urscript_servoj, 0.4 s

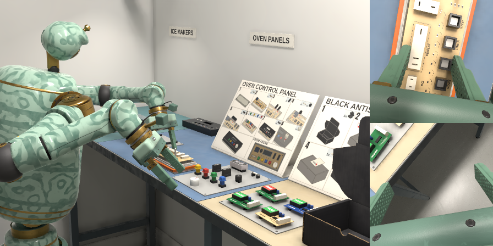R joints -64 31 100 140 99 -86 -123, 228 -585 137, 53 -42 -74, -65 -76 -3, 110. L joints 92 11 -79 93 -121 89 -37, 487 -91 48, 0 -42 -91, -100 1 0, 55. Torso joints 229. Base. Camera -386 -1607 556, 52 82 -23, 85 -53 0
servoj([-1.1147, 0.5471, 1.7387, 2.4473, 1.7345, -1.4941, -2.1456]) # right
rq_move(0) # right
servoj([1.6144, 0.1917, -1.3797, 1.6157, -2.1196, 1.5491, -0.6483]) # left
rq_move(129) # left
set_torso([0.229])
set_base([0.000, 0.000, 0.0000])

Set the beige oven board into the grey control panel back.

servoj([1.5956, 0.1930, -1.3896, 1.6143, -2.1300, 1.5315, -0.6464]) # left
rq_move(152) # left
